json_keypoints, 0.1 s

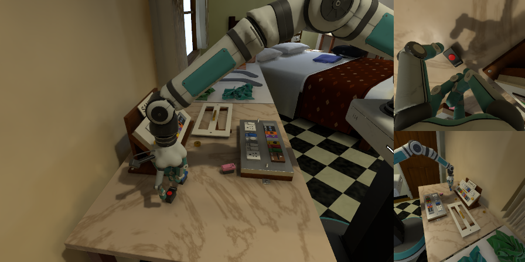R 717 134 836, 0 0 -100, -20 -98 0, 46, tips 0 -59 147, -20 7 90, 10 13 147, -10 14 148, 14 4 117. Base. Camera 541 583 1294, 17 -84 -51, -99 -17 -5
{"arm": {"points": [716.8, 133.7, 956.3, 723.1, 165.9, 836.3, 710.1, 101.1, 836.4], "thumb": [0.0, -59.3, 146.8], "index": [-20.0, 7.4, 90.5], "middle": [10.2, 13.0, 147.1], "ring": [-10.1, 13.9, 147.7], "little": [14.4, 4.5, 117.1]}, "base": [0.0, 0.0, 0.000]}

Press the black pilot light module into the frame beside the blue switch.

{"arm": {"points": [716.9, 133.7, 951.7, 723.3, 166.3, 831.6, 710.2, 100.8, 831.8], "thumb": [0.0, -59.3, 147.0], "index": [-19.6, 6.7, 92.8], "middle": [10.4, 14.2, 147.6], "ring": [-10.3, 14.3, 147.9], "little": [17.3, 6.1, 113.2]}, "base": [0.1, 0.0, 0.000]}
